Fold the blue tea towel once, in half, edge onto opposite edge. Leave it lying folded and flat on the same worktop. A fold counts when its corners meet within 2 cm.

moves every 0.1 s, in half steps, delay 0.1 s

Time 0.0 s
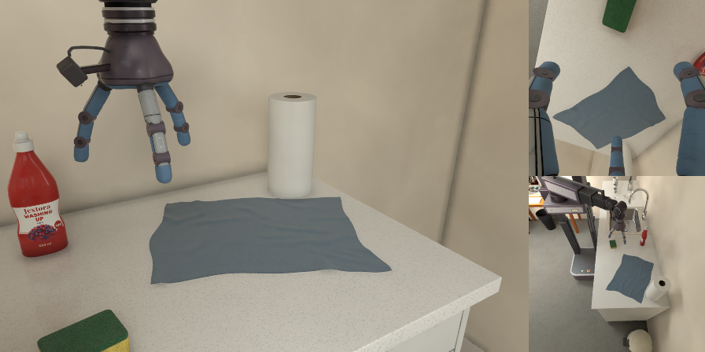C522 R459542384500600500450500586142t500418647i571541647m429541647e457481359

hold
R499500502500494500500t500506500i495497500m505497500
R499500506500486500500t500512500i490494500m510494500
R497500514500474500500t500511500i490494500m510494500
R497500519500464500500t500509499i491495499m509495499
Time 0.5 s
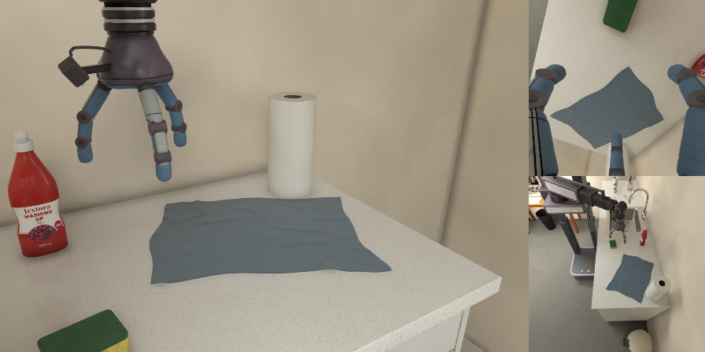C522 R459542385500600500446500584129t500427647i563536647m437536647e457481360

R495500522500458500500t500506500i491495500m509495500
R494500524500454500500t500505500i490495500m510495500
R494500524500454500500t500506500i490494500m510494500
R495500525500452500500t500507500i490494500m510494500
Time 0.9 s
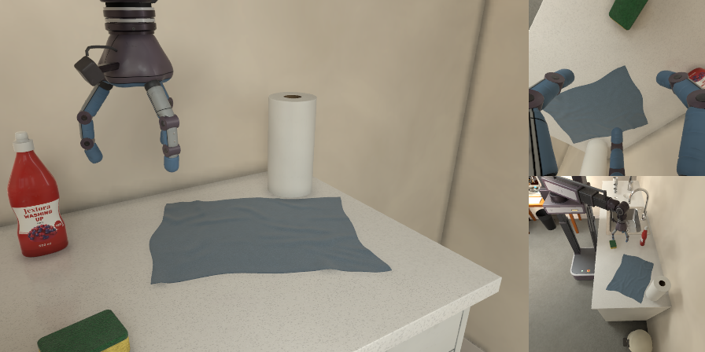C522 R458542388500600500428500570106t500436647i551530647m449530647e457481363

R495500525500452500500t500508500i490494500m510494500
R495500525500452500500t500508500i490494500m510494500
R494500524500452500500t500508500i490494500m510494500
R494500524500454500500t500508500i490494500m510494500
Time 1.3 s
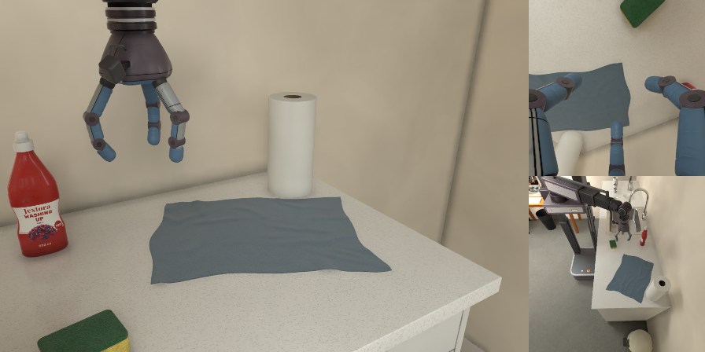C522 R457542392500600500413500549081t500446647i539523647m461523647e456481367

R494500524500454500500t500508500i489494500m511494500
R495500525500454500500t500511500i489494500m511494500
R495500522500458500500t500512500i490494500m510494500
R498500517500466500500t500512500i495497500m505497500
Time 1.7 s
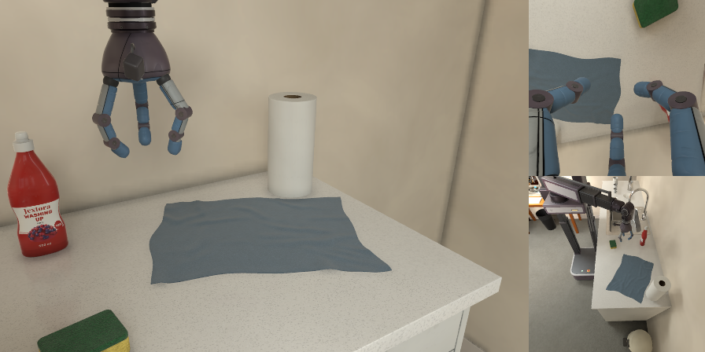C522 R456542396500600500403500525053t500458647i527516647m473516647e455481371

R499500511500478500500t500512500i496498500m504498500
Rt500506499i498499499m502499499
R499500502t500508497i487493495m513493495
Rt500503500i499500500m501500500
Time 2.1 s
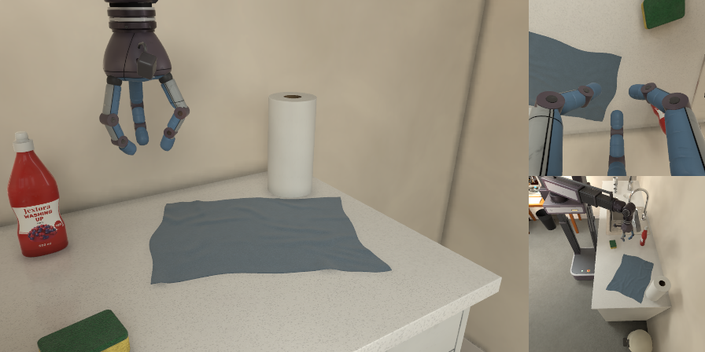C522 R456542398500600500401500512037t500470646i521512646m479512646e455481373

Rt500503501
hold
Ri503501501m497501501
R500506500t500501500e501506498
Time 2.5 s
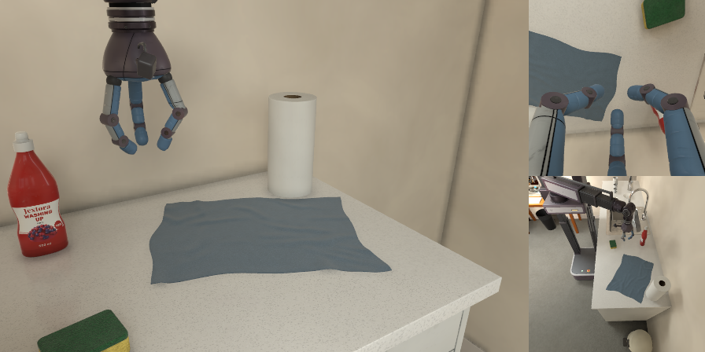C522 R456542398500600500401500512033t500474647i520512647m480512647e455481373

R500518500i501500500m499500500e501518498
R500532500e501532498
R500548500e501544498
R500560500e501554498
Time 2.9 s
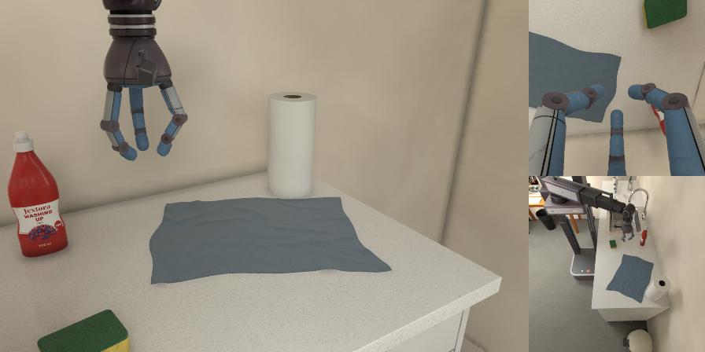C522 R456545398500600500401500512034t500475646i522512647m478512647e455483373

R500572500e501560498
R500574500e501560498
R500572500e501560498
R500574500e501560498
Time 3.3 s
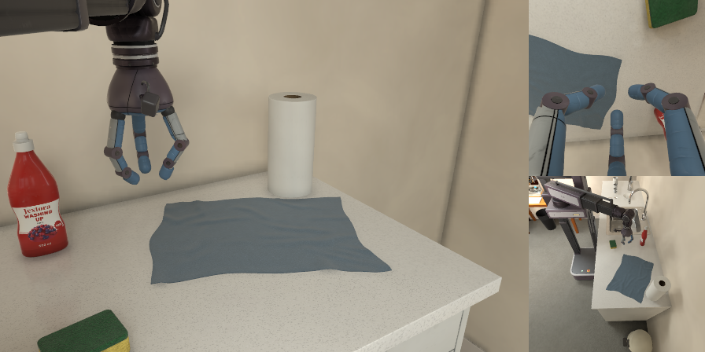C522 R456555398500600500401500512034t500475646i522512647m478512647e455492373

R500574500e501560498
R502572501e501560498
R502574501e501560498
R501572498e501560498
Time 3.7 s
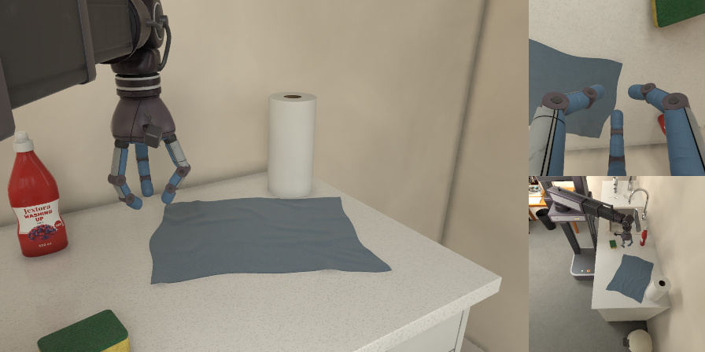C522 R456565398500600500401500512034t500475646i522512647m478512647e455502373

R501574498e501560498
R501572498e501560498
R500572500e501560498
R500574500e500560500
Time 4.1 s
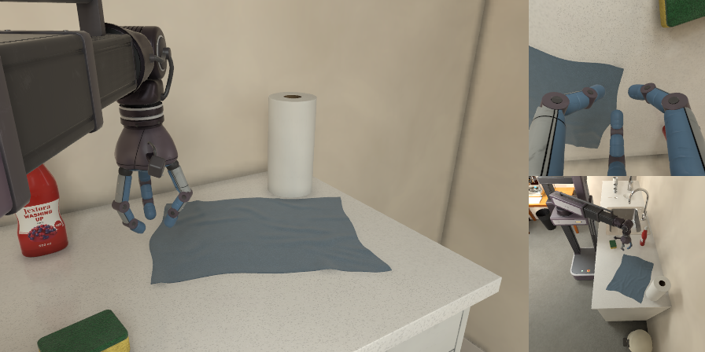C522 R456575398500600500401500512034t500475646i522512647m478512647e455512373

R500572500e500560500
R500566500e500560500
R500556500e500556500
R500540500e500540500
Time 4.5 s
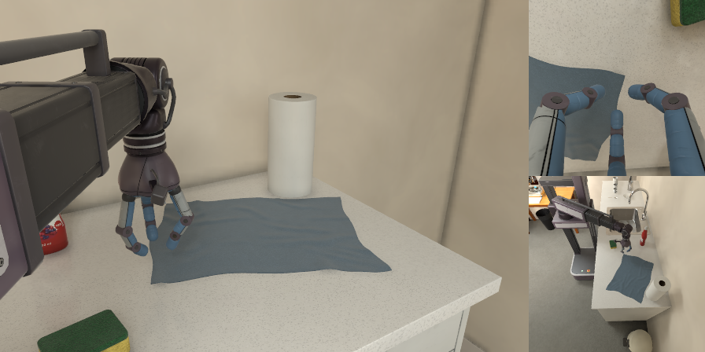C522 R456585398500600500401500512034t500475646i522512647m478512647e455522373

R500522500
hold
hold
hold
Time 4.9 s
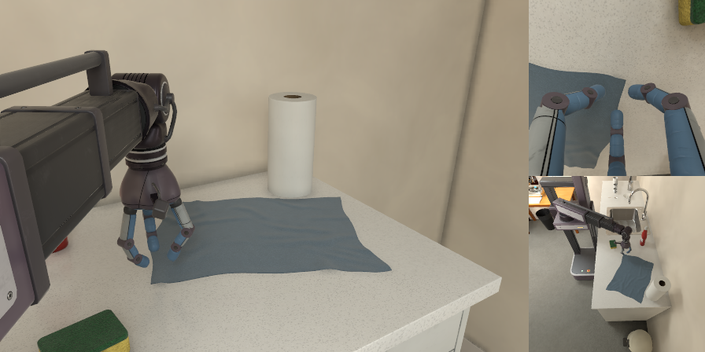C522 R456589398500600500401500512034t500475646i522512647m478512647e455527373

R500502500
R500512500e501514498
R500530500e501530498
R500548500e501546498
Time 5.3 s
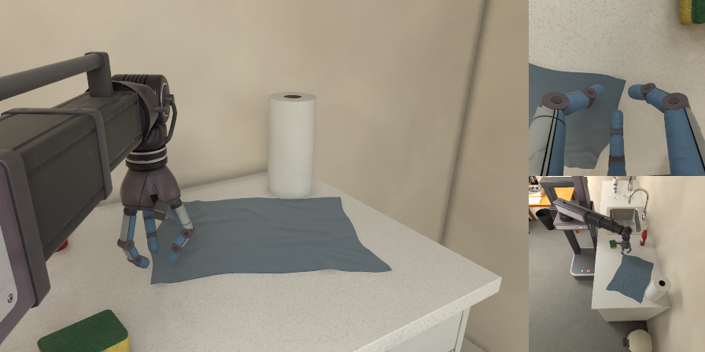C522 R456590398500600500401500512034t500475646i522512647m478512647e455528373

R500558500e501556498
R500556500e501556498
R500542500e501544498
R500524500
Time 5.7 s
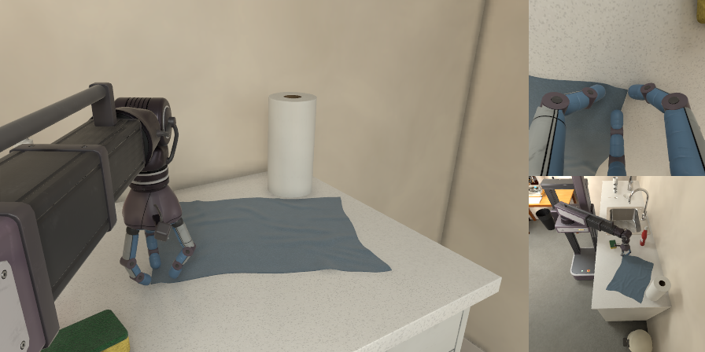C522 R456598398500600500401500512034t500475646i522512647m478512647e455536373

hold
Rt500501500i498498500m502499500
Rt500506498i491494497m509496497
Rt500513495i483489492m517491493
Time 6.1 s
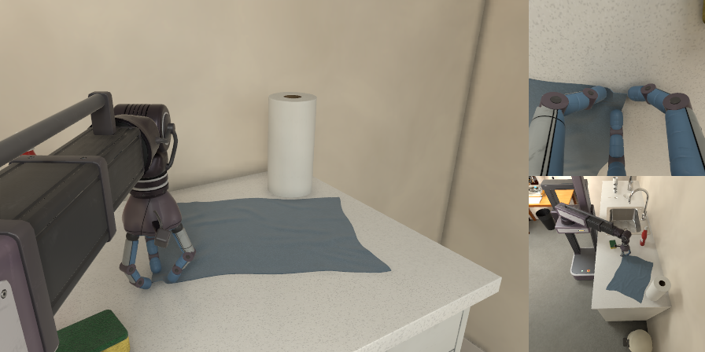C522 R455599398501600500401501512029t500477645i520513645m481510644e454538373

Rt500518492i476485486m522488487
Rt500512495i484490490m515491491
Rt500503500i494497498m506497498
Rt500499502i498500501m502500501
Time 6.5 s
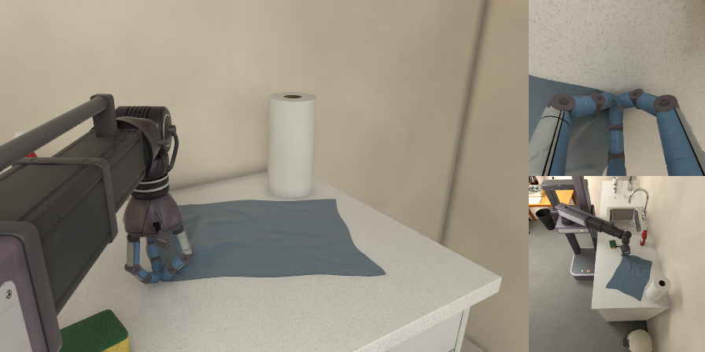C522 R456600398500600500401500512002t500489640i507503639m492503639e455539373

Rt500499502i499501501m501501501
Rt500498502i501501502m499502502
Rt500496503i503502503m497502503
R500498500i504503503m496503503
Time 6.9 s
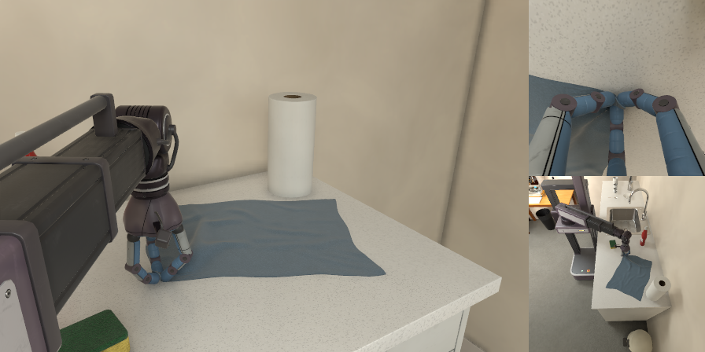C522 R456600398500600500401500512004t500489642i509505642m492505642e455539373

Rt500494504i504503503m495503504
R500498500i505503503
Rm495503503
hold
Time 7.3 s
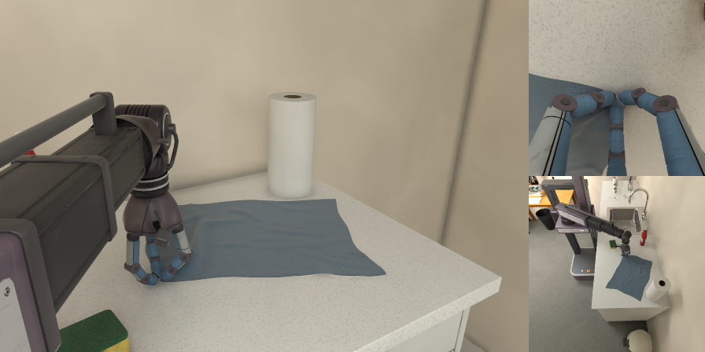C522 R456600398500600500401500512008t500488643i511506644m490505643e455538373

Rt500495503
Rm495503503
hold
hold
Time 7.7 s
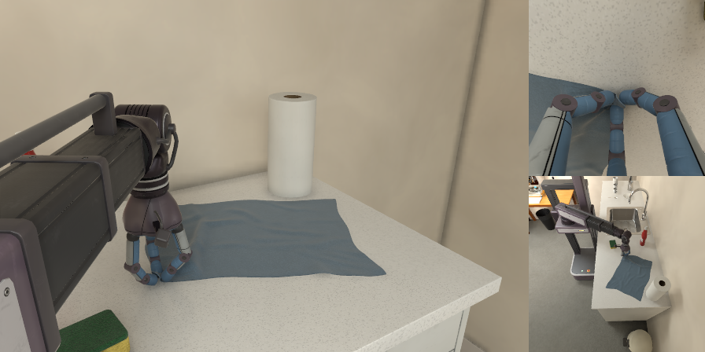C522 R456600398500600500401500512008t500488643i511506644m490506643e455538373

R499500497t500494503i505503502
R497500496t500491503i508504502m491505503
R497500494t500486503i512507502m487508503
R497500494t500485503i512507502m486508503
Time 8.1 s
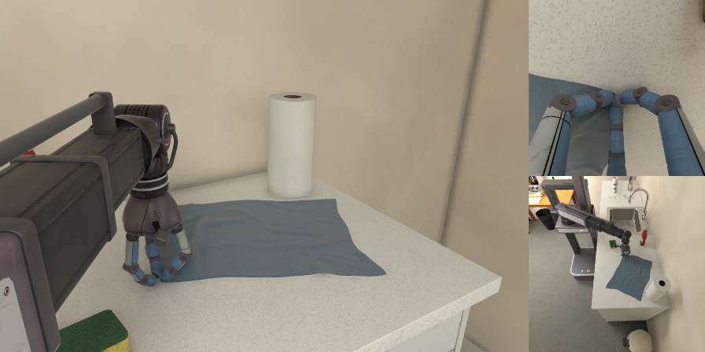C522 R455600398500600500401500512013t500485644i514508644m488506644e454538373

R496500495t500486503i511507502m487508503
R497500496t500487503i510506502m488508503
Rt500488503i509505503m489508504
Rt500489503i509505503m490507504
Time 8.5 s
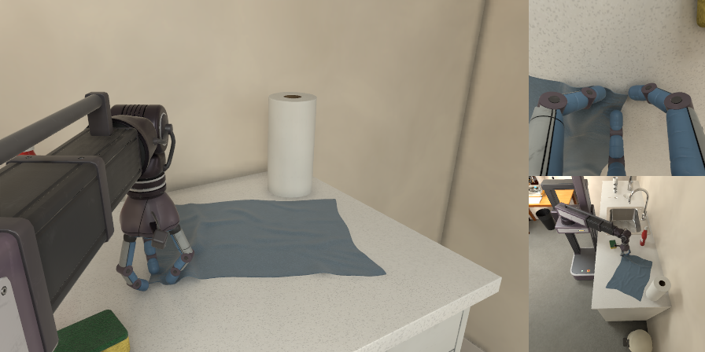C522 R455599397501600500401501512035t500475645i522513645m478512644e454538372

Rt500494502i505503502m494505503
Rt500504500i495497499m504498500
Rt500512496i486492494m513493495
Rt500519493i478487489m521488490
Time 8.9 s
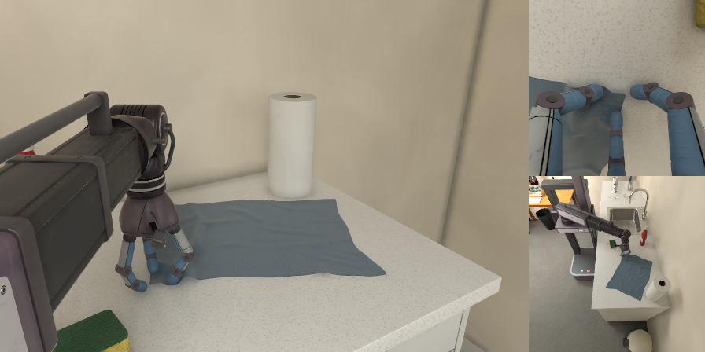C522 R455599396501600500401501512034t500474645i522513645m479512644e454538372

Rt500513496i485491493m515492493
Rt500503500i496498500m504498499
Rt500497503i502502504m498502504
Rt500496503i504503504m497503504
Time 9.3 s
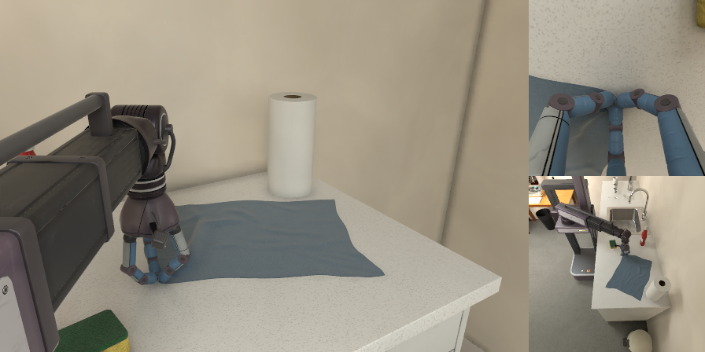C522 R455600397500600500401500512005t500487641i508504640m491504640e454538372

Rt500497503i504503504m496503504
Ri504502503
R500500500t500498502m497502502
Ri502501501
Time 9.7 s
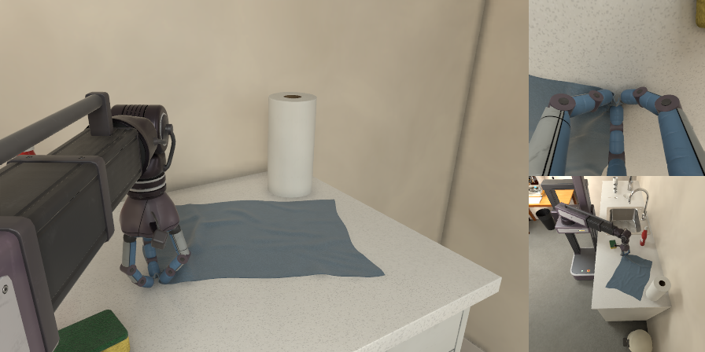C522 R455599397500600500401500512013t500485644i513507644m488507644e454538372

Rt500499501i499500500m500500501
Rt500508497i488493494m511494495
Rt500518490i476486483m523487484
Rt500524485i471483475m529484475
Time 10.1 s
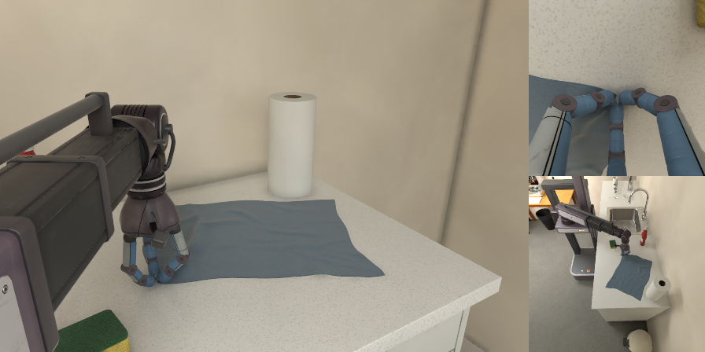C522 R455599397500600500401500512003t500489643i508504642m492504642e454538372

Rt500522486i473485477
Rm527485477
hold
hold
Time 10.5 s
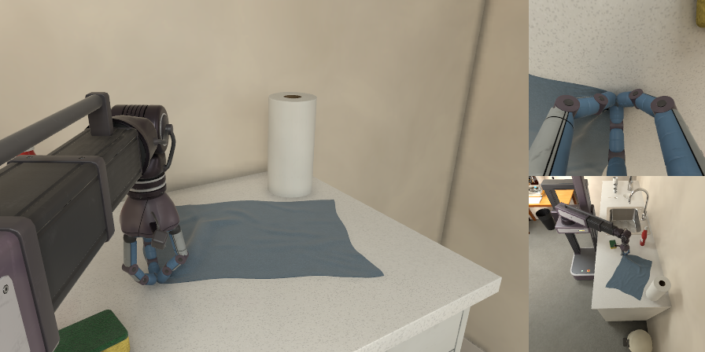C522 R455599397500600500401500512001t500491643i507504642m493504642e454538372

R500498500
R500494500
R500492500
R500492500t500522486
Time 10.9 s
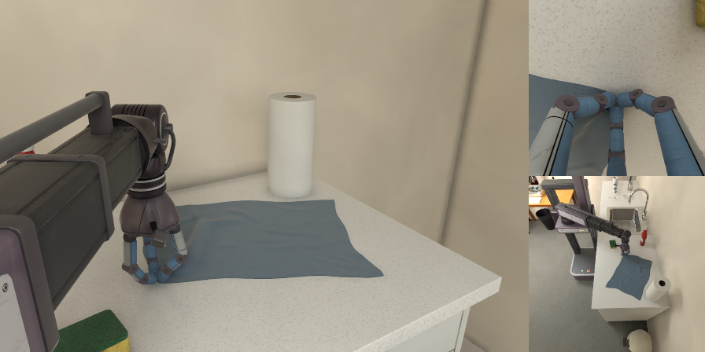C522 R455599397500600500401500512001t500491643i507504642m493504642e454538372

hold
hold
Rt500522485i473484476
Rm528484476
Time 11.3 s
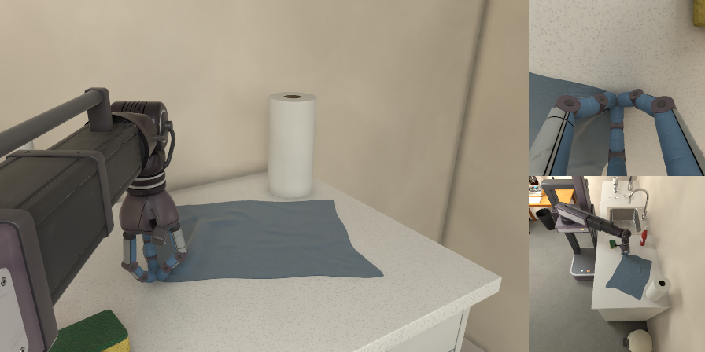C522 R455598397500600500401500512001t500491643i507504642m493504642e454537372

hold
hold
R490500490
R478500479
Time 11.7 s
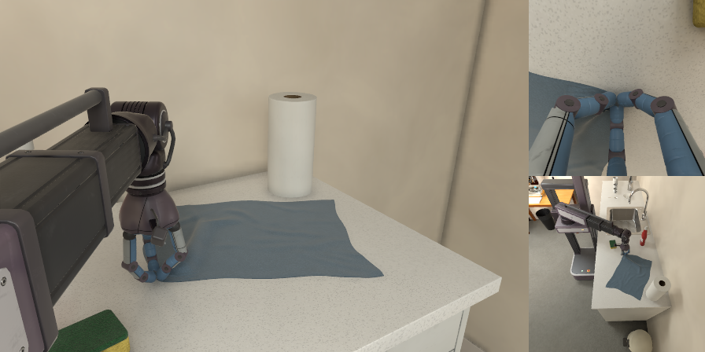C522 R455598397500600500401500512001t500491643i507504642m493504642e454537372

R462500465
R451500457
R445500451
R446500450
